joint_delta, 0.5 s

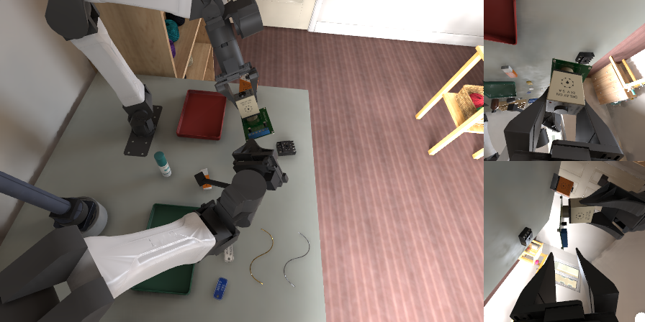R joints 44 32 106 -40 63 53, 397 176 132, 32 94 -12, -48 27 83, 40. L joints -17 -11 115 57 51 -90, 368 316 143, 42 -53 -73, 90 28 33, 49. Camera 373 -159 631, 0 51 -86, 100 8 4

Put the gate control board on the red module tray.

R478422519604468404500 L480393516520608852490
